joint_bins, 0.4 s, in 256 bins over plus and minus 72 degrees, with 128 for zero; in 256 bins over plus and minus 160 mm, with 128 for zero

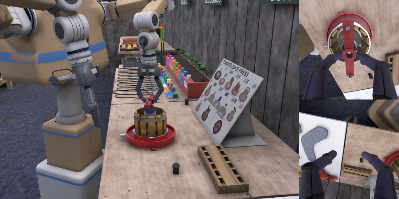R joints 118 52 -115 124 -73 2 33, 375 -322 255, 21 2 -98, -59 80 -11, 56, tips 0 -37 146, 0 36 146. L joints 102 6 -112 105 -67 6 22, 334 97 175, 0 0 -100, 97 26 0, 26, tips 0 22 146, 0 -21 146. Torso joints 592. Base. Camera 802 -898 533, -40 86 -31, 91 42 -2

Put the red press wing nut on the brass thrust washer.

128 128 128 128 128 128 128 115 128 128 128 128 128 128 130 127 125 129 132 129 94 22 128 128 128 128 127 129 128 128 128 128
